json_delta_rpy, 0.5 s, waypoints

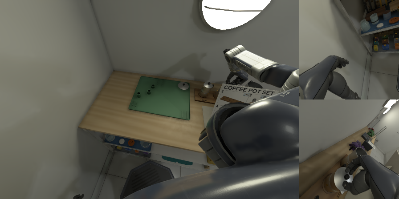R 344 -726 960, 0 1 -100, -39 -92 -1, 24, tips 15 27 125, 24 66 125, 7 67 125, -10 40 62, -21 39 55. L 140 363 602, 0 0 -100, -100 -10 0, 96, tips 15 12 123, 21 -106 124, 4 -106 125, -13 -107 122, -28 -104 102. Base. Camera 99 -32 1455, 55 -25 -80, -41 -91 0

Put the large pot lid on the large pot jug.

{"right": {"position": {"x": -0.3, "y": -0.5, "z": 3.0}, "thumb": {"thumb_x": 0.1, "thumb_y": -0.1, "thumb_z": 0.0}, "index": {"index_x": 0.0, "index_y": -0.5, "index_z": 0.0}, "middle": {"middle_x": 0.0, "middle_y": 0.1, "middle_z": 0.0}, "ring": {"ring_x": 0.0, "ring_y": 0.0, "ring_z": 4.0}, "little": {"little_x": 0.7, "little_y": -0.1, "little_z": 3.5}}, "left": {"position": {"x": -0.1, "y": 0.0, "z": 0.0}}}
